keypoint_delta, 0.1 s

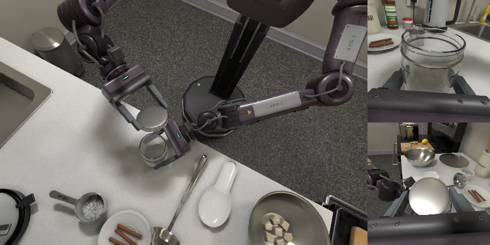R -53 448 202, 64 39 -66, -66 -15 -73, 82. L -61 611 138, -85 28 -46, -48 0 88, 85. Camera 652, 7 92 38, 100 -7 0

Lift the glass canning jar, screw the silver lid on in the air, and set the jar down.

R500500500493498493507501507 L501485499505503495491499510
